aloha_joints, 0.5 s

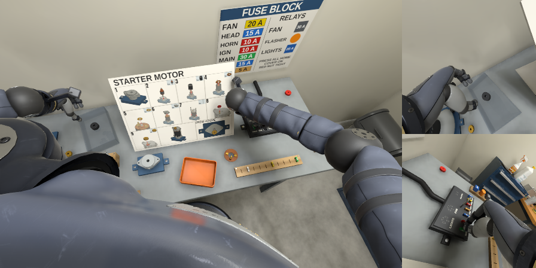R joints 61 1 -97 64 36 -100 134, 544 -39 63, 3 -6 -100, 46 -89 7, 0, tips 14 41 125, 17 51 126, 6 44 72, -10 41 64, -21 39 58. L joints 71 115 -113 120 25 -37 87, 278 574 160, 0 0 -100, -75 -66 0, 44, tips 15 -17 124, 23 -77 125, 6 -76 125, -10 -40 66, -21 -39 60. Torso joints 858. Base. Head 23 63. Camera 108 26 709, 42 18 -89, 39 -92 0
[1.235, 2.015, -1.964, 2.102, 0.435, -0.643, 1.524, 0.46, 0.015, -0.017, 0.124, 0.023, -0.077, 0.125, 0.006, -0.076, 0.125, -0.010, -0.040, 0.066, -0.021, -0.039, 0.060, 1.064, 0.010, -1.697, 1.121, 0.636, -1.753, 2.339, 0.00, 0.014, 0.041, 0.125, 0.017, 0.051, 0.126, 0.006, 0.044, 0.072, -0.010, 0.041, 0.064, -0.021, 0.039, 0.058, 0.858, 0.000, 0.000, 0.000, 0.398, 1.099]

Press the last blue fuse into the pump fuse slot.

[1.235, 2.010, -1.963, 2.100, 0.438, -0.647, 1.524, 0.46, 0.015, -0.017, 0.124, 0.023, -0.077, 0.125, 0.006, -0.075, 0.125, -0.010, -0.040, 0.067, -0.021, -0.039, 0.060, 1.038, -0.015, -1.704, 1.068, 0.621, -1.725, 2.338, 0.00, 0.015, 0.048, 0.122, 0.018, 0.046, 0.123, 0.006, 0.044, 0.067, -0.010, 0.041, 0.061, -0.021, 0.040, 0.054, 0.857, 0.000, 0.000, 0.000, 0.397, 1.099]
